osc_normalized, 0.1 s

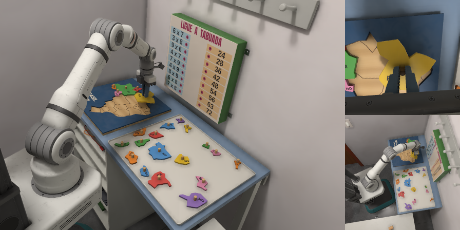R 689 127 846, 0 -1 -100, -29 -96 1, 10. Camera -298 -617 1580, 71 41 -57, 56 -82 10

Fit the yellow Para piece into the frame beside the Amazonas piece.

[0.041, 0.134, -0.026, 0.007, -0.002, 0.081, 1.00]
